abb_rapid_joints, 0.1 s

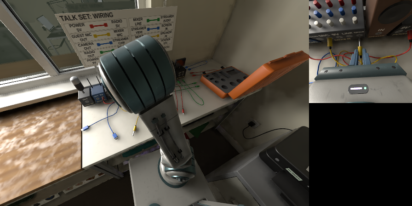R joints 115 -16 124 123 29 19 -17, 541 121 50, 50 5 -86, 10 -99 0, 12. Torso joints 318. Base. Camera -2 125 547, 62 -21 -75, -32 -95 0
MoveAbsJ [114.6,-16.5,124.4,123.2,29.2,18.9,-16.7], vmax, fine, tool0;
g_MoveTo 11.9;
Set_torso [318.2];
Set_base [0.0,0.0,0.0];

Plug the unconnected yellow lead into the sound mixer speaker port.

MoveAbsJ [114.5,-16.5,124.3,123.2,29.2,19.0,-16.5], vmax, fine, tool0;
g_MoveTo 0.5;
Set_base [0.2,0.0,0.0];
